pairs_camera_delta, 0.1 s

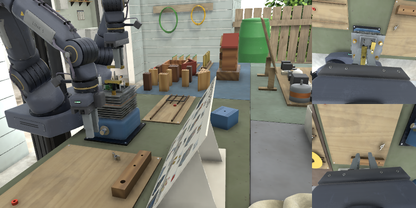R -181 76 725, 5 94 34, 18 -34 92, 25. L -142 -153 979, 5 94 34, -33 34 -88, 15. Base. Camera 462, -5 -94 -34

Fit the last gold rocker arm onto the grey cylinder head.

R: position x=+0 y=+0 z=+0 | L: position x=+1 y=+5 z=+2 rotation rx=-0.2 ry=+0.1 rz=+0.0 grip=-15 | base forward=+0 left=+0 turn_left=+0.0
